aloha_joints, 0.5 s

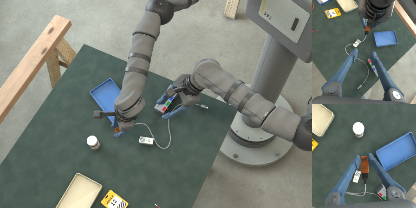R joints 90 11 -106 49 -125 89 38, 746 -160 910, 24 -21 -95, -40 -91 10, 24. L joints 93 20 -94 105 -142 79 -131, 581 -67 1010, 50 -30 -81, -38 -92 10, 42. Camera 886 388 2211, -22 -37 -90, -76 65 -8
[1.616, 0.347, -1.635, 1.829, -2.474, 1.378, -2.286, 0.34, 1.574, 0.184, -1.852, 0.851, -2.173, 1.558, 0.667, 0.19]

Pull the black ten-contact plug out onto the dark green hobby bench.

[1.511, 0.169, -1.624, 1.505, -2.515, 1.234, -2.336, 0.34, 1.589, 0.211, -1.851, 0.861, -2.111, 1.641, 0.575, 0.00]
